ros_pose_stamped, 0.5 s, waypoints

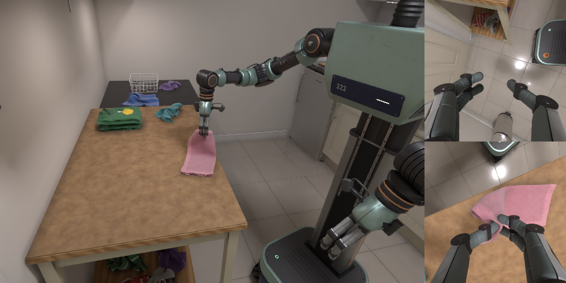R 428 -454 110, 5 7 -100, 57 82 9, 0, tips 0 -3 143, 12 11 146, -12 13 146. L 469 247 182, 27 -21 -94, -96 0 -27, 40, tips 0 29 145, 12 -28 147, -12 -28 147. Base. Camera 898 412 632, -44 -74 -50, -87 48 5
right_pose: {position: {x: 0.4282, y: -0.4544, z: 0.1105}, orientation: {x: 0.299, y: 0.953, z: 0.041, w: 0.015}}
right_gripper: {position: 0.0000}
right_thumb: {thumb_x: 0.0000, thumb_y: -0.0025, thumb_z: 0.1428}
right_index: {index_x: 0.0115, index_y: 0.0114, index_z: 0.1457}
right_middle: {middle_x: -0.0115, middle_y: 0.0130, middle_z: 0.1459}
left_pose: {position: {x: 0.4689, y: 0.2471, z: 0.1822}, orientation: {x: -0.688, y: 0.706, z: -0.169, w: 0.024}}
left_gripper: {position: 0.0404}
left_thumb: {thumb_x: 0.0000, thumb_y: 0.0293, thumb_z: 0.1452}
left_index: {index_x: 0.0115, index_y: -0.0284, index_z: 0.1467}
left_middle: {middle_x: -0.0115, middle_y: -0.0280, middle_z: 0.1465}
base: {forward: 0.0000, left: 0.0000, turn_left: 0.000}

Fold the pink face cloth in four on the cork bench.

right_pose: {position: {x: 0.4577, y: -0.4127, z: 0.1229}, orientation: {x: 0.299, y: 0.953, z: 0.041, w: 0.015}}
right_thumb: {thumb_x: 0.0000, thumb_y: 0.0178, thumb_z: 0.1294}
right_index: {index_x: 0.0115, index_y: -0.0079, index_z: 0.1364}
right_middle: {middle_x: -0.0115, middle_y: -0.0067, middle_z: 0.1372}
left_pose: {position: {x: 0.4690, y: 0.2471, z: 0.1821}, orientation: {x: -0.688, y: 0.705, z: -0.169, w: 0.023}}
left_gripper: {position: 0.0407}
left_thumb: {thumb_x: 0.0000, thumb_y: 0.0290, thumb_z: 0.1453}
left_index: {index_x: 0.0115, index_y: -0.0287, index_z: 0.1464}
left_middle: {middle_x: -0.0115, middle_y: -0.0289, middle_z: 0.1462}
base: {forward: 0.0000, left: -0.0002, turn_left: 0.000}
